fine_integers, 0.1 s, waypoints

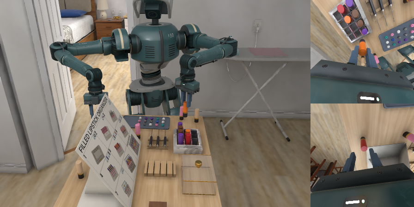R 354 -398 115, 17 -4 -98, 22 97 0, 42. L 473 13 180, -2 0 -100, -89 -45 1, 22. Base. Camera 1500 -453 736, -86 26 -44, 30 96 -1
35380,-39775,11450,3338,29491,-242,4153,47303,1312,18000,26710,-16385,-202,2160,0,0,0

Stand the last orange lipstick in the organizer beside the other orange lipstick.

35445,-39747,11350,3415,29487,-229,4153,52925,383,16348,26556,-16733,-84,1254,-20,-29,4
